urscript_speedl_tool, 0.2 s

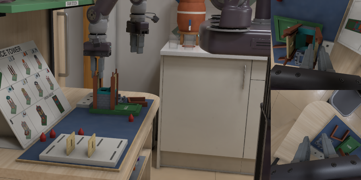R 12 259 1717, -1 100 0, 63 1 -78, 32. L -135 319 1479, 0 100 -1, -99 0 15, 16. Base. Camera 467, 1 25 97, 100 -2 0

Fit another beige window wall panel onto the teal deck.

speedl(in_tool([0.000, 0.000, 0.000, 0.00, 0.00, 0.00]), a=5) # right
rq_move(168) # right
speedl(in_tool([-0.002, 0.001, 0.000, 0.00, 0.00, 0.00]), a=5) # left
rq_move(211) # left
set_base([0.000, 0.000, 0.00])
